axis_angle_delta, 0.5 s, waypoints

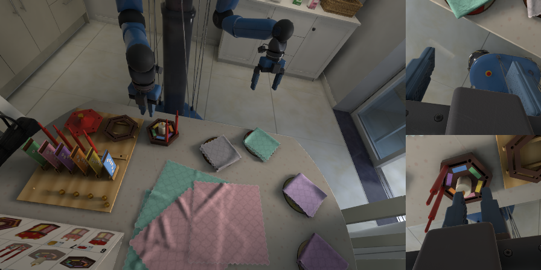R 468 -161 208, -1 1 -100, -35 -94 -1, 22. L 365 339 243, 26 0 -97, 0 -100 0, 94. Base. Camera 965 -120 768, -55 22 -81, 16 98 15

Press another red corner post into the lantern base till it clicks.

right position: 4.5 -19.6 -0.4; rotation: -0.37 -0.61 0.70 0.7
left position: 0.0 0.0 0.0
base: 0.0 0.0 0.0
